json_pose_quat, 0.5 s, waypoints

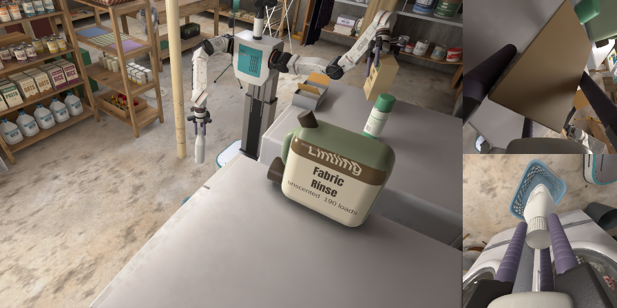R 730 65 1015, 0 0 -100, -87 -50 0, 42. L 419 855 1556, 68 32 -66, 73 -22 65, 102. Camera 1839 1032 2111, -63 -42 -65, -59 81 5
{"right": {"position": [0.730, 0.065, 1.015], "rotation": [0.001, -0.866, 0.500, 0.001], "gripper": 0.042}, "left": {"position": [0.419, 0.855, 1.556], "rotation": [0.124, 0.674, 0.614, 0.392], "gripper": 0.102}}

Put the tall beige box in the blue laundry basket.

{"right": {"position": [0.729, 0.066, 1.018], "rotation": [0.001, -0.866, 0.500, 0.000], "gripper": 0.032}, "left": {"position": [0.516, 0.700, 1.622], "rotation": [0.167, 0.733, 0.540, 0.379], "gripper": 0.093}}
